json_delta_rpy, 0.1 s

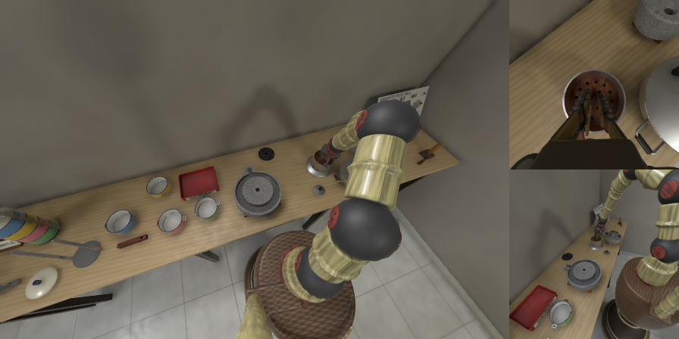R 595 -338 97, 36 -22 -91, -52 -85 0, 13. Head -9 57. Camera 46 177 943, 53 -8 -84, -15 -99 0

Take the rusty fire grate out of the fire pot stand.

{"arm": {"position": {"x": 0.2, "y": -0.1, "z": 10.9}, "grip": 0.00}}
